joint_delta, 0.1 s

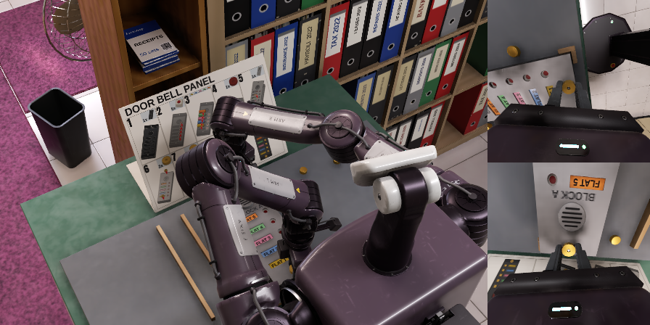R joints 87 -6 -115 31 -74 20 123, 623 -52 60, 0 0 -100, -13 99 0, 25. L joints 115 -9 -128 111 -43 10 -84, 326 -42 59, 0 0 -100, -95 33 0, 24. Torso joints 810. Base. Camera -305 503 1441, 54 -34 -77, -54 -84 0

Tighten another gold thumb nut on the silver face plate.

R482492549463476452676475 L497499497498501499319476 T502 B500500500
